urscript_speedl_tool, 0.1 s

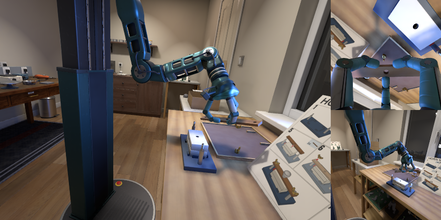R 233 182 520, 28 96 -7, -11 11 99, 36, tips 0 -24 136, 22 13 136, -26 15 136. Base. Camera 309, 3 29 96, 100 -9 0

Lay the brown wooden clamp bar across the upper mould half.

speedl(in_tool([0.156, -0.010, -0.004, 0.01, 0.36, 0.96]), a=5)
rq_move(218)
set_thumb([0.000, 0.000, 0.000])
set_index([0.000, 0.010, 0.009])
set_middle([0.000, 0.000, 0.000])
set_base([0.000, 0.000, 0.00])
